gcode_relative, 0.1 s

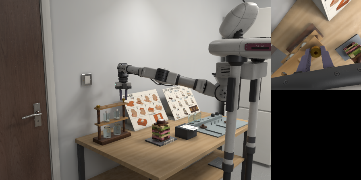R 902 175 1056, 0 0 -100, -51 -86 0, 25. Base. Camera -399 1370 1419, 69 -70 -17, -71 -70 -1

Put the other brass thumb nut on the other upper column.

G91 G1 X-0.1 Y0.0 Z-2.5 A0.0 B0.0 C0.0 S0.9
